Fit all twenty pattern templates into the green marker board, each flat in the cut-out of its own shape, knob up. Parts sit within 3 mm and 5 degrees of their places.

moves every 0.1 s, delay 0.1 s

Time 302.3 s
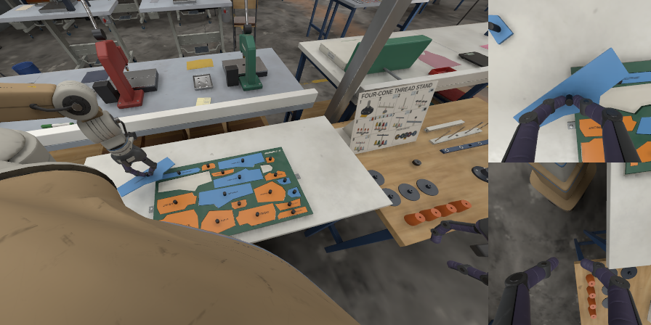C556 R615603258500600500493500600034t500474646i500525646e632515211 L416630326499600500600501507008t500512646i500488646e375536303 E528556

L564499497500530499500e539512552
L559501497500528499500
L543509498500520500500
L523519497499510500500
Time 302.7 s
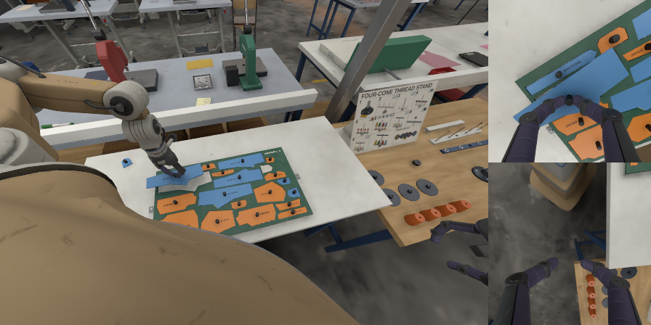C556 R615604258500600500493500600034t500474646i500525646e631516211 L439632325499600500595501469008t500512646i500488646e392541322 E528556

L507519498500503499500
L501515498500501499500
L499508499
hold
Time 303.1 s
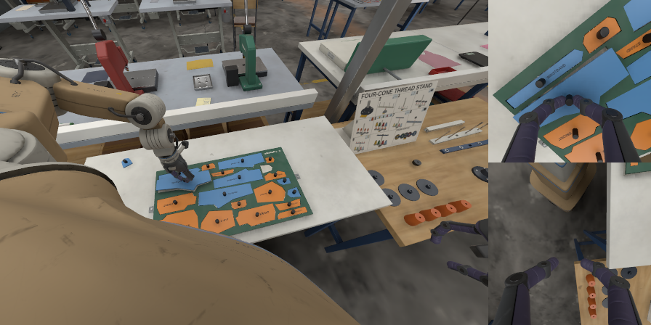C556 R615604258500600500493500600034t500474646i500525646e632516210 L441639325500600499594500466008t500512646i500488646e395544324 E528556

hold
hold
L499499499501498499500
L499500500501497499500
L499501499501497499500
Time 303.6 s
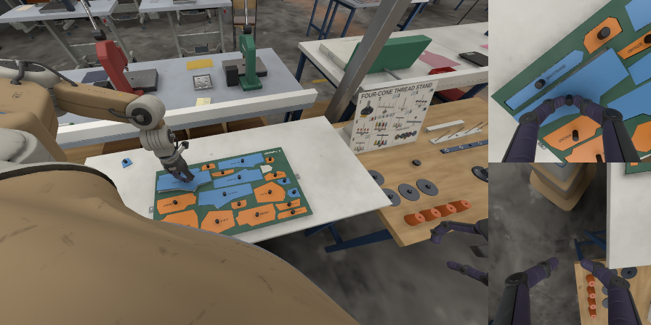C556 R615604258499600500493500600034t500474646i500525646e631516210 L441639325500600500595499468008t500512646i500488646e394544323 E528556

L500502499
L500503499
L500503499
L500502499
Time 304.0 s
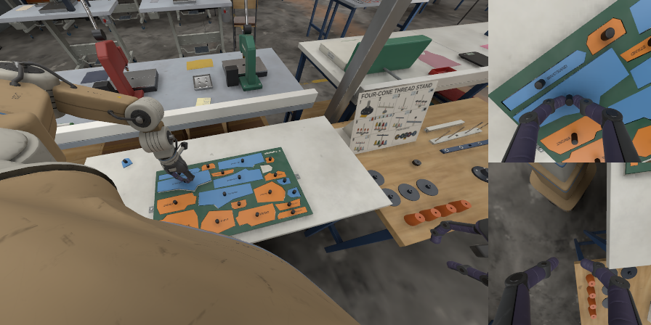C556 R615604258499600500493500600034t500474646i500525646e631516210 L441641325501600500595499470008t500512646i500488646e394545323 E528556

L500501499
L500500499
hold
hold
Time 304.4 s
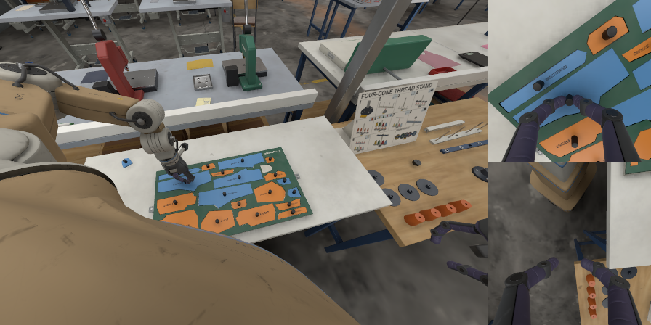C556 R615604258499600500493500600034t500474646i500525646e631516210 L441642325501600500595499470008t500512646i500488646e394545323 E528556

Lt500492497i500511496
L500498499t500497499i500504499
L500496499t500501500i500499500
L500494499t500503500i500497500
L499488499t500505500i500495500
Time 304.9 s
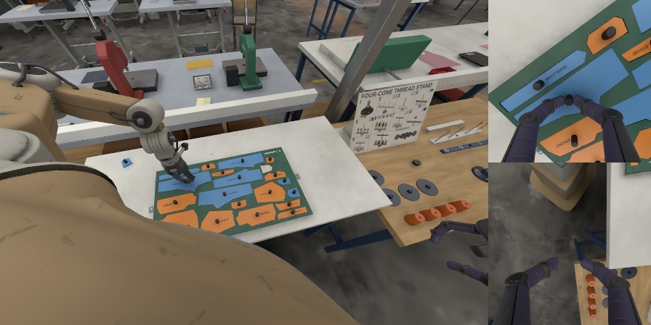C556 R615604258499600500493500600034t500474646i500525646e631516210 L441641325501600500595499470012t500514646i500486647e394545323 E528556

L498481500500499500500t500513500i500488500
L491475502500494500500t500511500i500490500
L480474506499487500500t500507500
L463483512499476500500
